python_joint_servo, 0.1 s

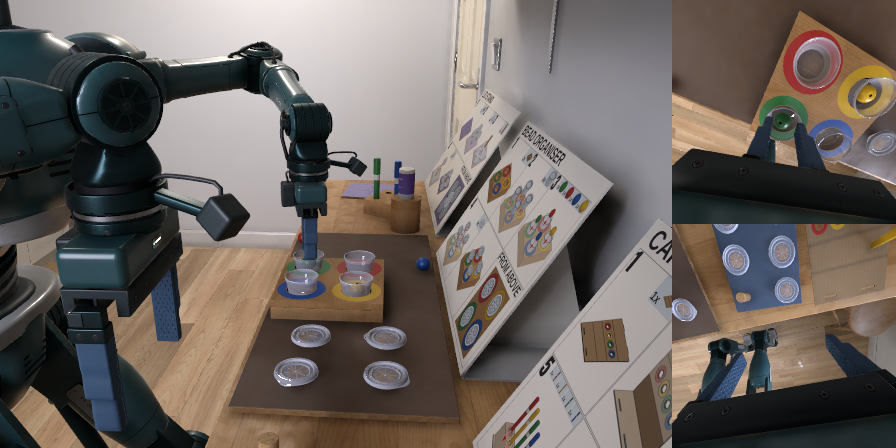R joints 112 85 -100 131 -81 97 -134, 315 -334 980, 1 1 -100, 0 -100 -1, 110. L joints 96 50 -106 119 -92 79 -99, 387 188 877, -1 0 -100, 21 -98 0, 31. Torso joints 355. Base. Camera 499 -728 1240, -7 94 -33, 100 7 0
right.servo_j([1.960, 1.487, -1.752, 2.288, -1.413, 1.694, -2.332])
right.gripper.move(0.110)
left.servo_j([1.670, 0.871, -1.845, 2.075, -1.602, 1.371, -1.735])
left.gripper.move(0.031)
torso.move(0.355)
base.move(0.000, 0.000, 0.000)

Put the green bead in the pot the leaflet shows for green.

right.servo_j([1.959, 1.487, -1.753, 2.288, -1.414, 1.693, -2.333])
left.servo_j([1.669, 0.870, -1.845, 2.075, -1.602, 1.372, -1.733])
left.gripper.move(0.038)
